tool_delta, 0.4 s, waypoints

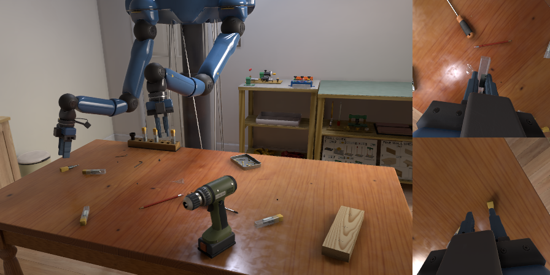R -630 528 1387, -19 97 -14, -69 -3 73, 34. L -172 396 1212, 10 97 -24, -97 5 -22, 16. Base. Camera 1367, -1 32 95, 100 3 0

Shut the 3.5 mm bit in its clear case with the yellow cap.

R511521528504478496500 L500500500500500500484 B500500500
